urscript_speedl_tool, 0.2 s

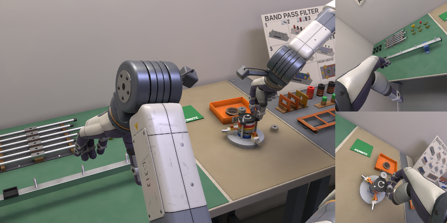R 261 569 972, -1 100 0, -10 0 100, 17, tips 14 30 124, 24 62 125, 6 61 125, -10 43 56, -22 42 51. L -91 424 544, 0 100 0, 72 0 -70, 96, tips 15 12 123, 21 -106 124, 4 -106 125, -13 -107 122, -28 -104 102. Base. Camera 665, 0 50 86, 100 1 0

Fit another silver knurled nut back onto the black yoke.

speedl(in_tool([-0.001, 0.001, 0.000, -0.01, 0.00, 1.97]), a=5) # right
rq_move(251) # right
set_thumb([0.000, 0.000, 0.000]) # right
set_index([0.000, 0.000, 0.000]) # right
set_middle([0.000, 0.000, 0.000]) # right
set_ring([0.000, 0.000, 0.000]) # right
set_little([0.000, 0.000, 0.000]) # right
speedl(in_tool([0.000, 0.000, 0.000, 0.00, 0.00, 0.00]), a=5) # left
rq_move(0) # left
set_thumb([0.000, 0.000, 0.000]) # left
set_index([0.000, 0.000, 0.000]) # left
set_middle([0.000, 0.000, 0.000]) # left
set_ring([0.000, 0.000, 0.000]) # left
set_little([0.000, 0.000, 0.000]) # left
set_base([0.000, 0.000, 0.00])
